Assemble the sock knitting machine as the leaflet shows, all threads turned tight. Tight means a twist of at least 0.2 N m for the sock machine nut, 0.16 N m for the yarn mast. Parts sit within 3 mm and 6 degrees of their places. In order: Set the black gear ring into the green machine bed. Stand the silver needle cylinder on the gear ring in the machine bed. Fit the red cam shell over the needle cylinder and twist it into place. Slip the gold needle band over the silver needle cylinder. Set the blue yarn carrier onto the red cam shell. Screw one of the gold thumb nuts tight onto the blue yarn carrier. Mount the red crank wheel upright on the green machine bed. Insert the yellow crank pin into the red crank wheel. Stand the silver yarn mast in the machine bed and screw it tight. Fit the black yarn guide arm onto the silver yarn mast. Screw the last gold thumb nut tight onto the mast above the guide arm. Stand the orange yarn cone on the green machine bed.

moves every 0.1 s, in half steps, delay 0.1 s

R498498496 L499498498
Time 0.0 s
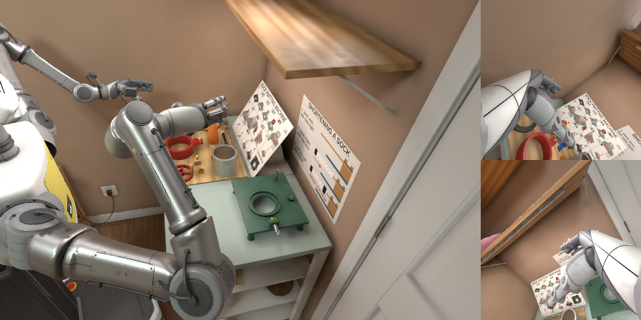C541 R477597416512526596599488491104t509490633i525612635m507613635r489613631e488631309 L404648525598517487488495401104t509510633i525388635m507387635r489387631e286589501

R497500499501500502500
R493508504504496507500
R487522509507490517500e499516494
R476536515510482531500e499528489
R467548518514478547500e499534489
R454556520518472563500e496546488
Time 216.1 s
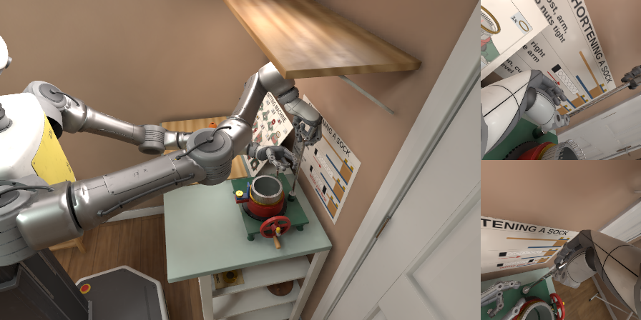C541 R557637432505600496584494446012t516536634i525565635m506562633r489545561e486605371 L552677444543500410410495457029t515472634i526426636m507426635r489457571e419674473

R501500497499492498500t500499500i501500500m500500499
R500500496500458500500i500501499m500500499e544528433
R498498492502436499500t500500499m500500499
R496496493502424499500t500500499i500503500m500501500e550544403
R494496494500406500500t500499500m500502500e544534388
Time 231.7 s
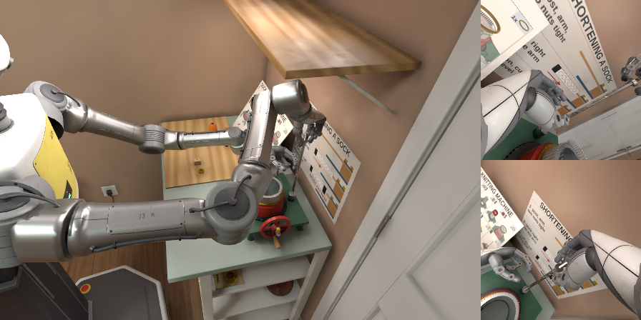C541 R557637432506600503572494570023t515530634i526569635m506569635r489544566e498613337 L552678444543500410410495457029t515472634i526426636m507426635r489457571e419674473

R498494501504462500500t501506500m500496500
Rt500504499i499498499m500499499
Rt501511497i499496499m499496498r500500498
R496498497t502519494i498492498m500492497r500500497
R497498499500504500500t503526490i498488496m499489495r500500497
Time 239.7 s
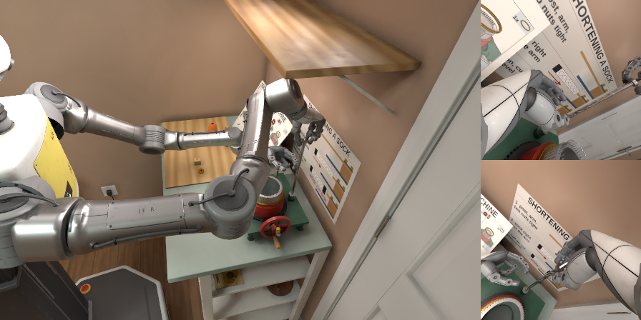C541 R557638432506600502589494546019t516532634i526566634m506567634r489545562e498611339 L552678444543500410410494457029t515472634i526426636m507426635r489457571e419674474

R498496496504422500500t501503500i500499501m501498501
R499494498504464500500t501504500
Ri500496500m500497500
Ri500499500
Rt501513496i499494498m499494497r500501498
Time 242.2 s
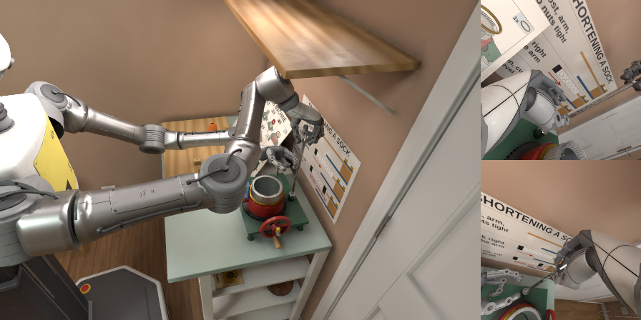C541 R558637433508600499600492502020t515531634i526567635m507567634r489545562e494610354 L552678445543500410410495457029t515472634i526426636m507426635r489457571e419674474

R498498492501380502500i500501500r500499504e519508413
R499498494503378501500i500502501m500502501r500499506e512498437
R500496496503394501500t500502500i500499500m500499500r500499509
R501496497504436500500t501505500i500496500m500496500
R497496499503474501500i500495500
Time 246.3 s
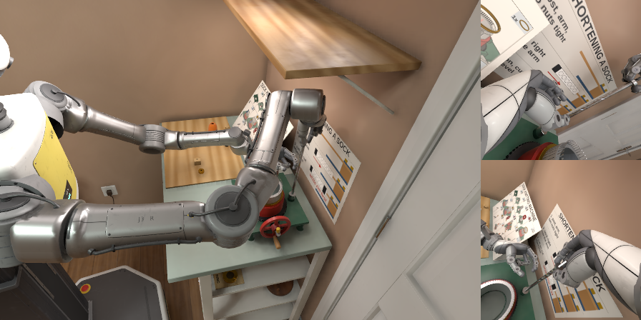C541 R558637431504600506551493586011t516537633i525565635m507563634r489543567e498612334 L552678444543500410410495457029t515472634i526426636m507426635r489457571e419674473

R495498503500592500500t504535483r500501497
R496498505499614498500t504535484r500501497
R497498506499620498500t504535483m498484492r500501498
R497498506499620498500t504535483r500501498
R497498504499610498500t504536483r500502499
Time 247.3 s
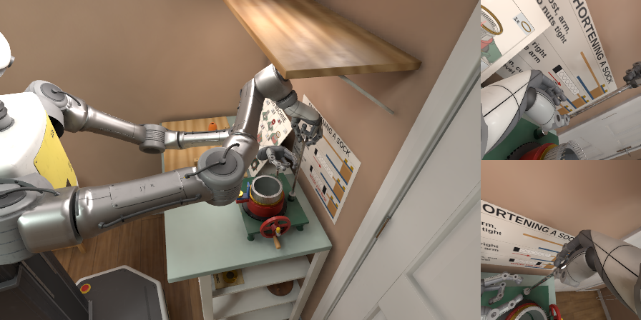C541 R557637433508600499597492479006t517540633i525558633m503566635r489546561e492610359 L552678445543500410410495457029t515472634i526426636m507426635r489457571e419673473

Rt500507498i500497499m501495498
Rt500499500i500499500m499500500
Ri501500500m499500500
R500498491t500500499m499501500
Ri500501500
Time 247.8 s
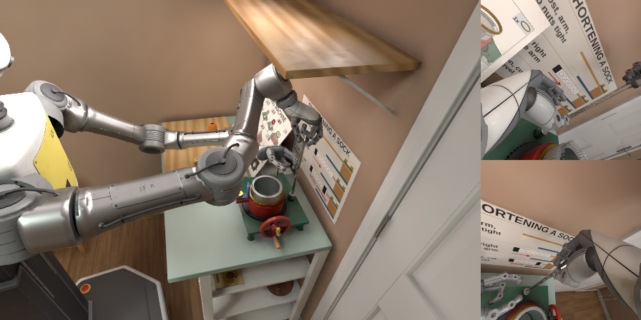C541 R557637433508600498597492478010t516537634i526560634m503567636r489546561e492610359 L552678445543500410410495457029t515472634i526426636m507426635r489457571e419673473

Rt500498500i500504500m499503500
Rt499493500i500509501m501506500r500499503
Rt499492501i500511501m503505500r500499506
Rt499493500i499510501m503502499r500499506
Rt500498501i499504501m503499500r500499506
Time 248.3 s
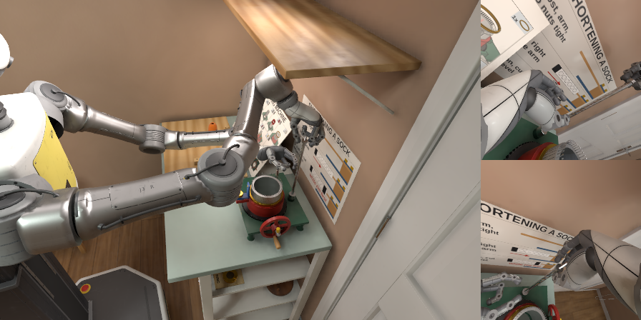C541 R557637432508600498597492478026t515530634i526570635m505573636r489545565e492610359 L552678444543500410410495457029t515472634i526426636m507426635r489457571e419673473

Rr500498505
hold
hold
Rr500500501
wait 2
R498500496
hold
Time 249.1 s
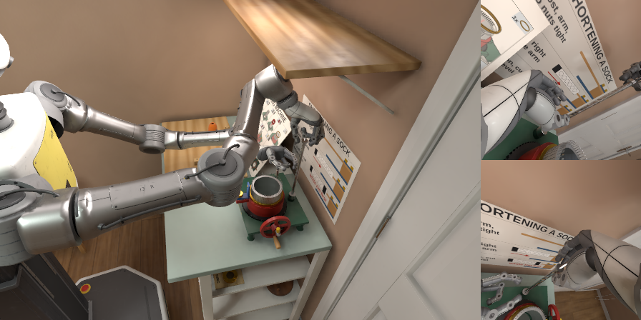C541 R557637432508600498597492478027t515529634i525572635m507572636r489543571e492610359 L552678444543500410410495457029t515472634i526426636m507426635r489457571e419673473

hold
R498496496
R498484496
R498470496
R496462497
R496464497
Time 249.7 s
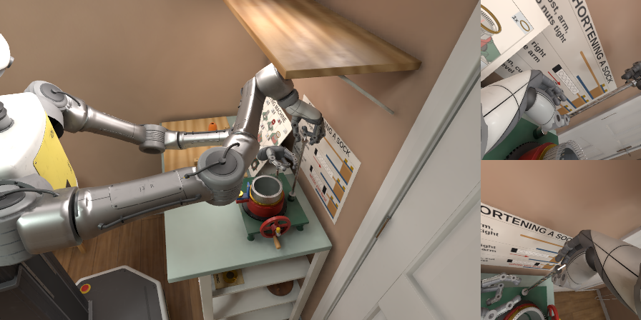C541 R558635432508600498597492478027t515529634i525572635m507572636r489543571e492609359 L552678444543500410410495457029t515472634i526426636m507426635r489457571e419673473

R496478497
hold
hold
R497484495 L481478508519500506500i500501499e487486539
R495470491504498500500 L463458515535500511500e470472575
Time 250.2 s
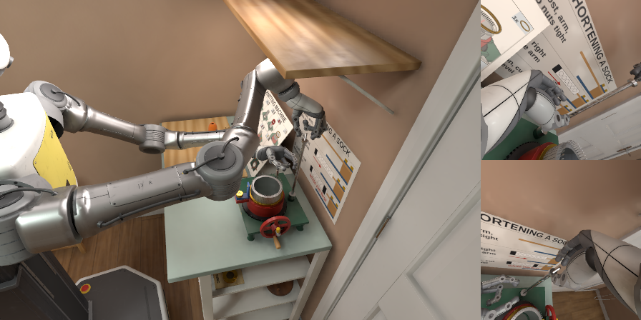C541 R558630432508600498597492478027t515529634i525572635m507572636r489543571e492606360 L552678444543500410410495457029t515472634i526426636m507426635r489457571e419673473

R483474477518492495500 L447442519549502515500e465466582
R473492458531486490500 L441438516552502517500e471466564
R470514439541484487500 L442440520555500518500e479460559
R469530435545482487500 L444444523555500518500
R468558440543482488500 L442456536555502518500
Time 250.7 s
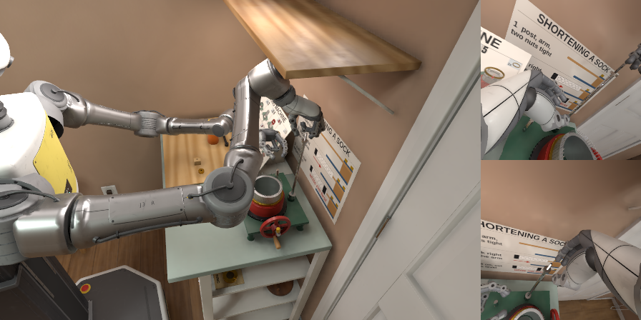C541 R554627426514598517598489484027t515529634i525572635m507572636r489543571e497613341 L540667450540541418410500457029t515472634i526427635m507426635r489457571e410666491

R469578446543482488500e485614367 L438468549555502518500
R468592449542484489500 L435492565555504518500
R468594449542482489500 L434512576551504518500
R470594448540482490500 L441536584543502516500
R472588452537484489500 L447550587533502512500
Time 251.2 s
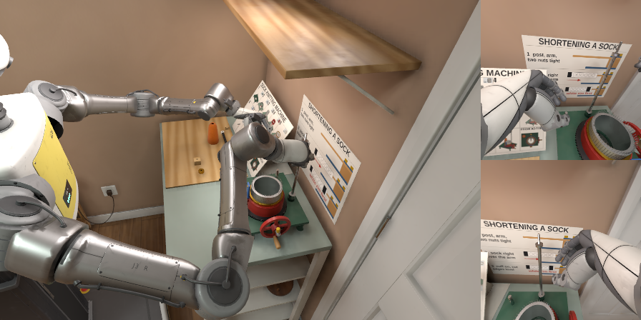C541 R547645414519582553598481494027t515529634i525572635m507572636r489543571e492642307 L525664465531579447409507459029t515472634i526427635m507426635r489457571e403652506

R477572462530488493500e439584428 L450558588531502511500
R481554474522492495500e451560451 L450560588529502512500
R490528485512494496500 L452558587528502510500
L452558587528500510500
R497500499502500499500 L453558586528500510500e461492516
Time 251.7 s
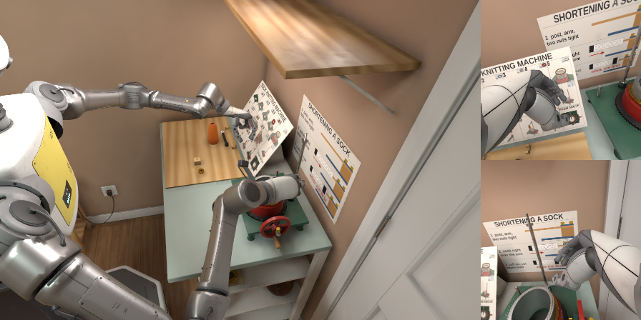C541 R542660406518567572597476499027t515529634i525572635m507572636r489543571e479660290 L512679489522593470408510462029t515472634i526427635m507426635r489457571e391649514

L453560586528500510500e465492514
L452558587530500509500
L451560583530500509500
L451560583528500510500
L453558582527500508500
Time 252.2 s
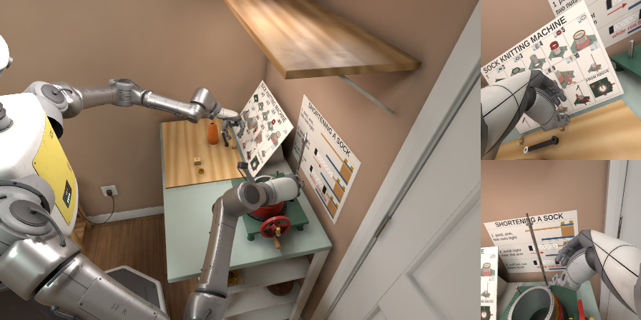C541 R542661406518566573597475498027t515529634i525572635m507572636r489543571e478661290 L500695512514599495407512465029t515472634i526427635m507426635r489457571e380648518

L461548571524500507500
L470536550519500506500
L482518526
L493504508
hold
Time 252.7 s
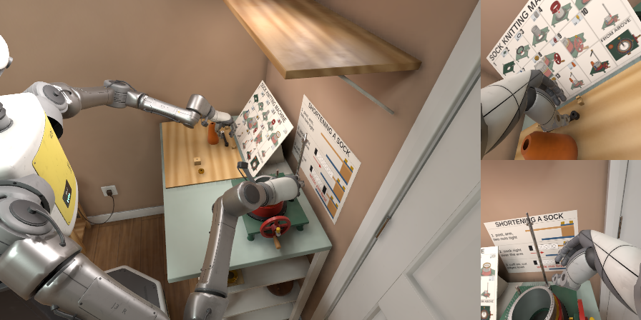C541 R542661406518566572597476498027t515529634i525572635m507572636r489543571e478661290 L491706529508599512406512467029t515472634i526427635m507426635r489457571e374650518

hold
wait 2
L501498497
L502498495
hold
hold
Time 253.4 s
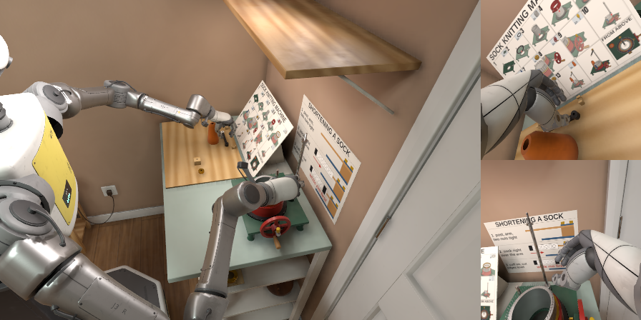C541 R542661406518566573597476498027t515529634i525572635m507572636r489543571e478661290 L491706529509599512406512467029t515472634i526427635m507426635r489457571e374650518

hold
L500518500
L501540502500502500500
R499498498 L500552500
L498546501e509522488
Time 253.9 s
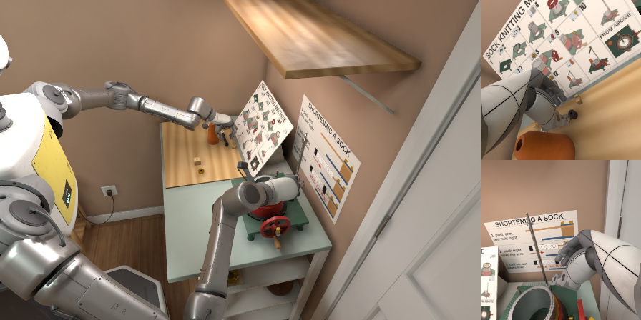C541 R542661406518566573597476498027t515529634i525572635m507572636r489543571e478661290 L492710529509599512406512468029t515472634i526427635m507426635r489457571e375652517

L498536496
L499522498502500499500
L497510499
hold
Lm500502500
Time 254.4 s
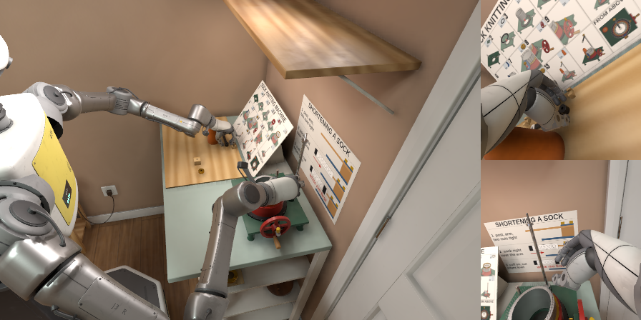C541 R542661406518566573597476498027t515529634i525572635m507572636r489543571e478661290 L492718529509599512406512468029t515472634i526427635m507426635r489457571e376656515

L499502498t500497501i500503501m500505500
Lt501493501i500507501m500508500
Lt502490500i500510500m500505500
Lt501494500i500505500m500505500
Lt501497500m500501500
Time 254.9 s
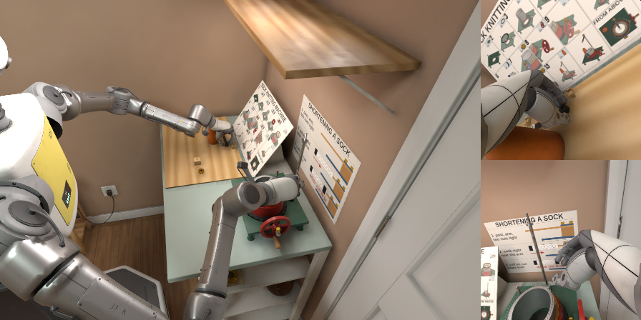C541 R542661406518566573597475498027t515529634i525572635m507572636r489543571e478661290 L491718529508599512406512468017t516467635i526433636m507433635r489457571e376656515

Lt501489496i499505498m500505498r500500499
Lt502479492i498510496m499509495r500500497
Lt502476491i498512496m499511495
Lt502477491i498511496r500500497
Lt502475490i497512495m500511495r500500497
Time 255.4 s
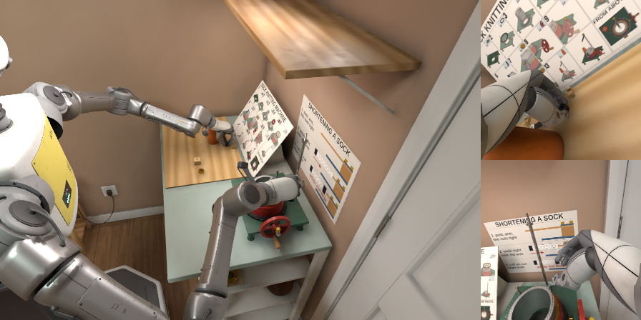C541 R542661406518566573597476498027t515529634i525572635m507572636r489543571e479661290 L492718529509599512406512468011t516463634i526436635m506435635r489457568e376656515

Lt502476490r500500497
Lt502476491r500500497
L499496498t502477491i498512496r500499497
L499480498t501477491r500499497
L499458498t501480493i499510497m499509496r500499497
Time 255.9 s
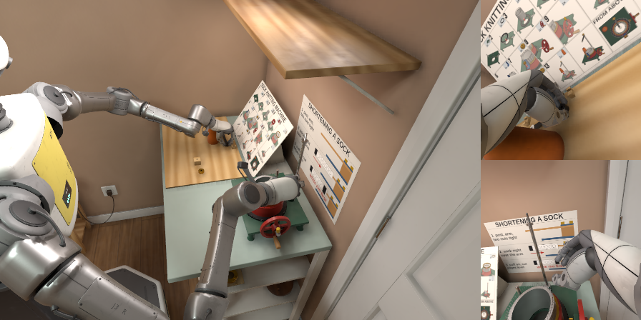C541 R542661406518566573597476498027t515529634i525572635m507572636r489543571e479661290 L492718529509599512406512468011t516463634i525436635m507435635r489456564e376656515

L502426492t500485495i499508497m499507497
L506406486500498500500t500486495r500499498
L515394474500496500500t500485495m500507497
L522390465500496500500t500485495r500498499e532452512
L526388459501496502500t500481493i498509497m500509496e537450510
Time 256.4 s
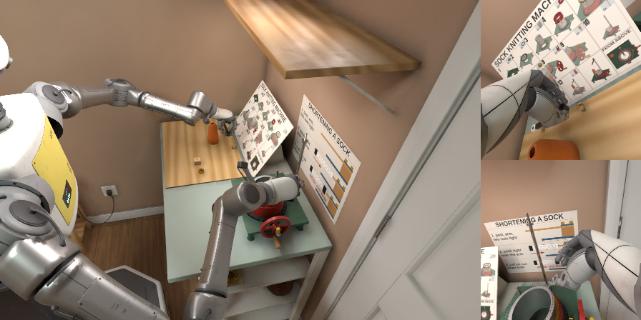C541 R542660406518566573597475498027t515529634i525572635m507572636r489543571e478661290 L494698525509599513407513467011t516463634i526436635m506435635r489455560e376648519

L525388462501496502500t501477491i498511496m500510495e542452507
L526390459500496500500t501476491m500511495e547456502
L524390460500496500500t501476491
L524388460500496500500t500480493i498510497m499510496
L524390460500496500500t500478492
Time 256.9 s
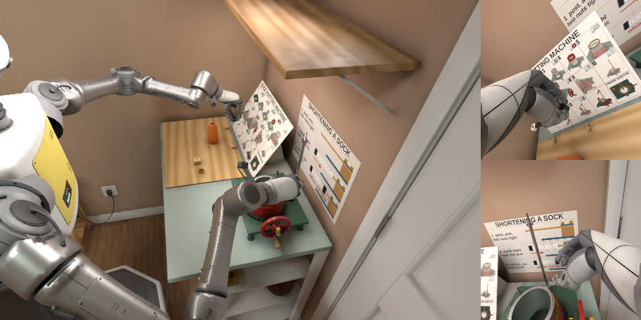C541 R542661406518566573597476498027t515529634i525572635m507572636r489543571e478661290 L500670516508599514408513463011t516463634i526436635m507435635r489453560e385636521

L526390459500496500500t499485495i498507498m500507497
L526390459500496500500t499486496
L524390460500496500500t499487496
L526392456500496500500t499487496i498507498m500506497e562446480
L533400448500494500500t499487496i498506498e571448471
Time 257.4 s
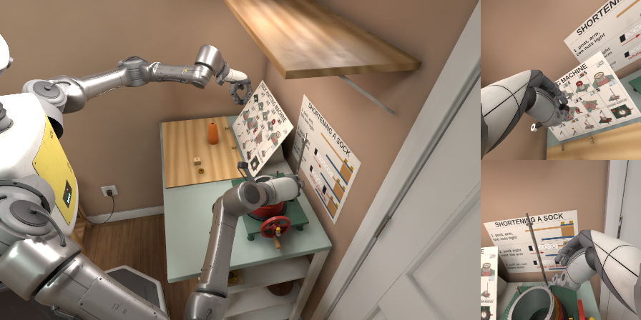C541 R542661406518566572597476498027t515529634i525572635m507572636r489543571e478661290 L507643506508599513409513460012t516464634i526436635m507435635r489453560e398625518

L541412437501492502500t499487496e585450459
L551432422501492502500t499488496i499506498
L556452411500490500500t499488496
L562470405500490500500t499487496
L563486402502490499500t499486495
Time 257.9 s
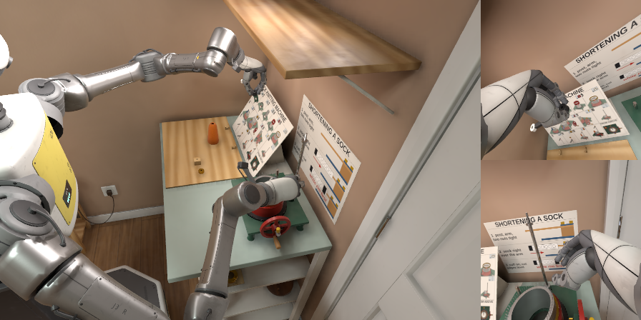C541 R542661406518566573597476498027t515529634i525572635m507572636r489543571e478661290 L520625487506599514413512453012t516464634i526436635m507435635r489453560e418613508

L563494402502490499500t499486496
L562498401501488497500t499484494i499507497m499507497e576484414
L563498402501488497500t499482494i498509497m499509497
L562498403502490499500t499479493i498510497m499510496
L562498403500490500500t500479492i498511496
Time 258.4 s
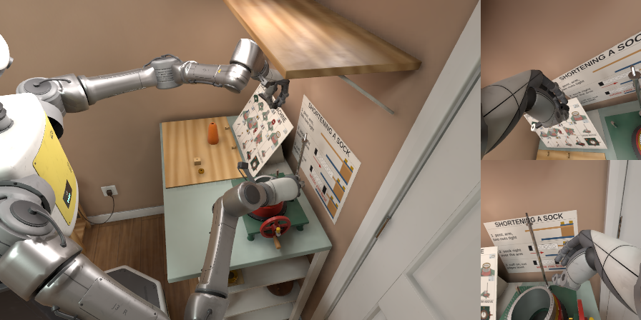C541 R542661406518566573597476498027t515529634i525572635m507572636r489543571e478661290 L535624465505599515417512445011t516463634i526436635m507435635r489453560e439609486

L562498403499490498500t499479492m500510495
L562498403501490497500t499481492i498510496
L561498406501490497500t499481493i497509497m500509496
L555500416501490497500t499482493
L544502433501492497500t499480493
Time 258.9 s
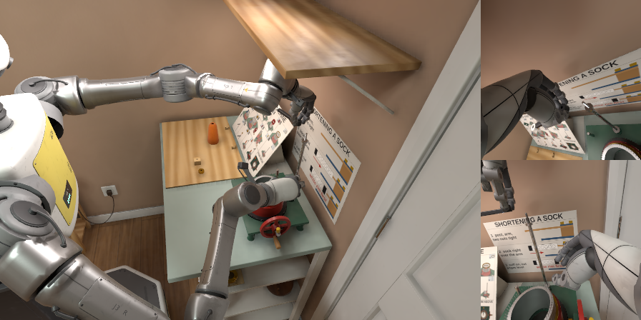C541 R542661406518566573597476498027t515529634i525572635m507572636r489543571e478661290 L553624438503599515423512437011t516463634i526436635m507436635r489453560e453604455

L523500463t499480493
L506498490t499480493
Lt498483494i499508497m500508496
Lt498487496i499507498m500506497
Lt497487496
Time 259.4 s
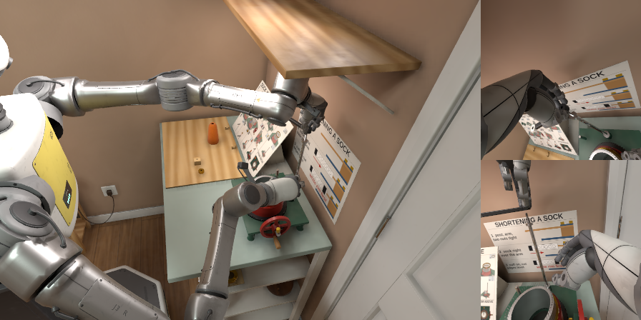C541 R542661406518566573597476498027t515529634i525572635m507572636r489543571e478661290 L558625431503599515425512435011t516463634i526436635m507435635r489453560e456601439

Lt497487496i499506498
L493498499t498486496
L490498503t498486496
L491500505t497486495
Lt497487495
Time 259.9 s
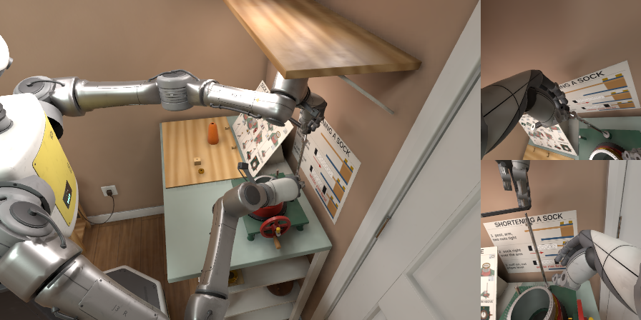C541 R542661406518566573597476498027t515529634i525572635m507572636r489543571e478661290 L558625431503599516425513435012t516464634i526437635m507435635r489453560e456601440

Lt497487495
Lt497486496
L496500500499498503500t498484495i498507498m499507497
L495502503499494507500t498484495m499508497
L495506503500494509500t498484495
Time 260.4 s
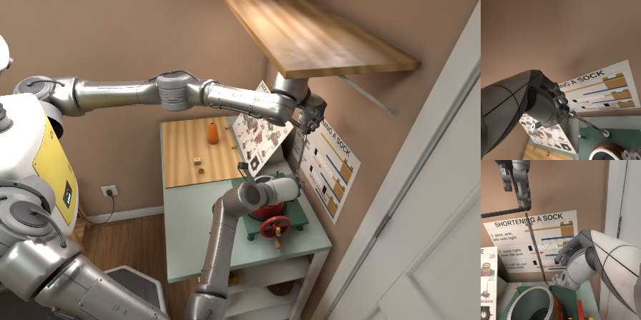C541 R542661406518566573597476498027t515529634i525572635m507572636r489543571e478661290 L558625431502599515425511434011t516464634i526436635m507435635r489453560e456601439

L494512501t497485495m500507497
L494512501t497485495
Lt497486496
Lt497484495i499508497m500508497
Lt497486495i499507497m500506497
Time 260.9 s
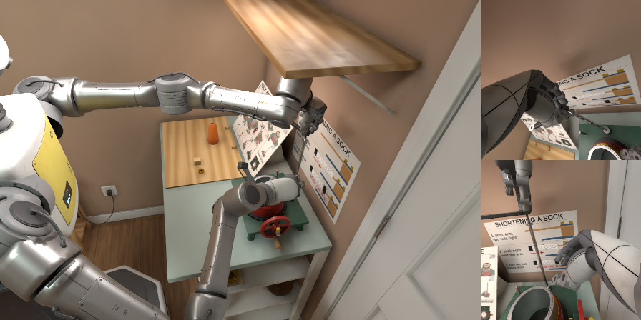C541 R542661406518566573597476498027t515529634i525572635m507572636r489543571e478661290 L558627431498599515426509433011t516464634i526436635m507436635r489453560e456600434

Lt497486495
Lt497487495i499505498
L494500501t497483494i498508497m499508496
L494508501t498479492i498510496m499510495
L494516501t498476491i497512496m499512495
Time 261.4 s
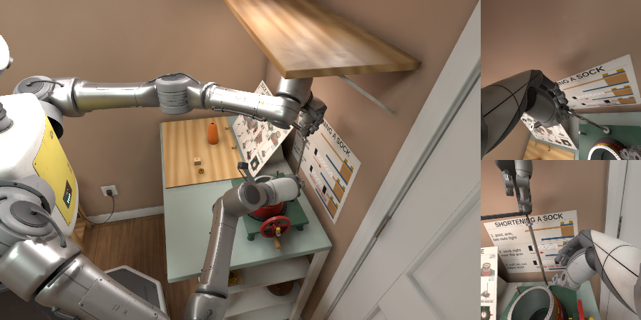C541 R542661406518566573597476498027t515529634i525572635m507572636r489543571e478661290 L558628431498599515426509433011t516463634i526437635m506436634r489453560e456601434

L494522501t497482494i498508497m500508497
L496522500t497483494e499510498
L496518500t497483494
L494512501t497482494m500509496
L493506499t497480493i498509497m500510496
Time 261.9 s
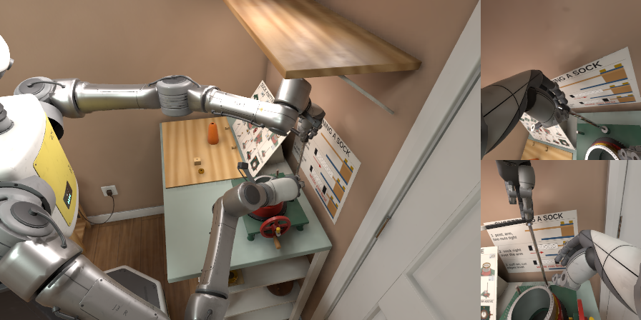C541 R542661406518566573597476498027t515529634i525572635m507572636r489543571e479661290 L558633431498599515426509433011t516463634i526437635m506436635r489453560e456603436

Lt497478491i498511496m500511495
L496500500t497477491
Lt497478491
Lt497478491
Lt497483494i498508497m500509496
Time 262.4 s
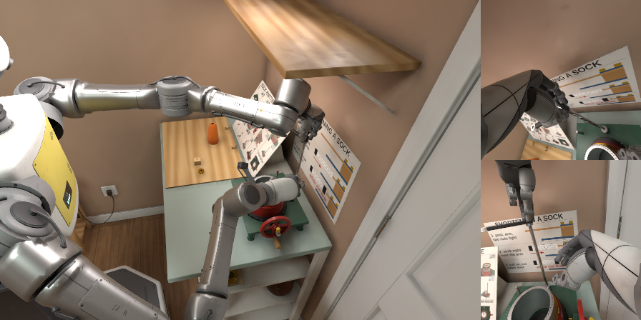C541 R542661406518566573597476498027t515529634i525572635m507572636r489543571e479661290 L558633431498599515427509433012t516464634i526436635m507435635r489453560e456604436

Lt499494498i499503499m500503499
Lt500501500i500499500m500499500
hold
Li500499500m500499500
L494500501t500501500i500499500
Lt500503500i500497500m500498500
Lt499507500i500494500m500494499r500501503
Li500494500m500493499r500503506
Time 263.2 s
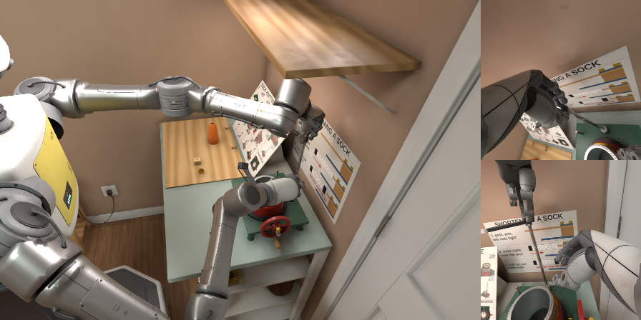C541 R542661406518566573597476498027t515529634i525572635m507572636r489543571e479661290 L558634431498599515426509433018t516467634i526433635m507432635r489453560e456604436

Li500495500m500495500r500503507
L495498503499502498500m500499501r500502507
L493498504491520496500t500500501i500499501r500500505
L490498507482542496500
L491498514474558494500r500500502
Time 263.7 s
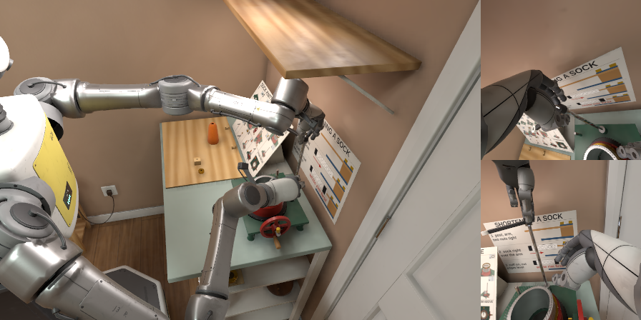C541 R542661406518566573597476498027t515529634i525572635m507572636r489543571e479661290 L558634430501599512421508439029t515472634i526427635m507427635r489456570e456605441

L491496514471566493500
L494496510470568491500
L495496507470566491500e475524568
L496498505473558492500e485514544
L496496505478546493500t500497500i500503500m500502500
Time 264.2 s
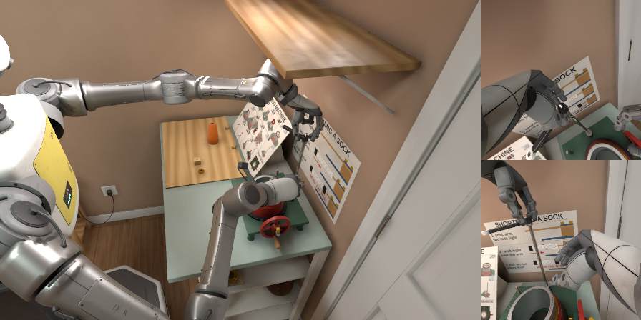C541 R542661406518566573597476498027t515529634i525572635m507572636r489543571e479661290 L557634432506599486401505490028t515471635i526427636m507427635r489457571e450613466

L497498504486528496500t501494500i500506500m500505500
Li500507500m500505500
Lt501495500i499506500m500505500
Lt500499500i499502500m500502500
Lt501493498i499504499m500503499r500500499
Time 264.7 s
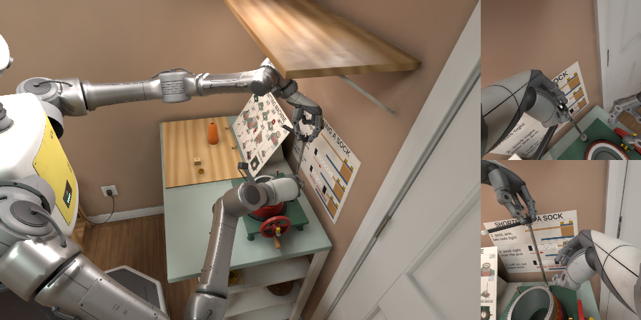C541 R542661406518566573597476498027t515529634i525572635m507572636r489543571e478661290 L557634432505597478400507506015t516465635i526435636m507433635r489457571e448614470

Lt501487496i499507498m500505498r500500497
Lt501486495i499508497m500506497
L496496502500496500500t501488496r500500497
L494496501500478500500t501488497m500506498r500500497
L494498501500456500500t501487496r500500497
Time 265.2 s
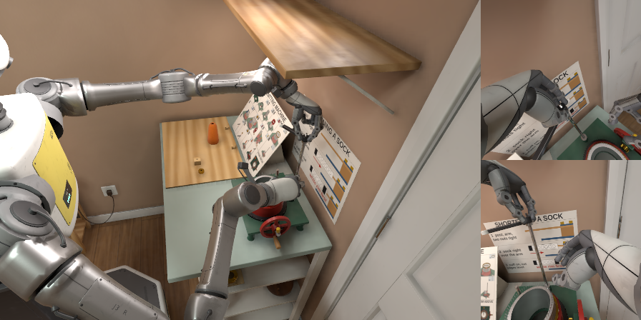C541 R542661406518566573597476498027t515529634i525572635m507572636r489543571e478661290 L557634432505597478400506505012t516463634i526437635m507434635r489457568e448614470

L493498499500442500500t501485496i499507498m499507498r500500497
L493498499500436500500t501487496m499506498r500499497
L495498498500434500500t501488497i499507498r500499497
L495498498502432499500t500490497i499506498m500505498r500499497
L495498498502432499500t500492497i499505498m500504498
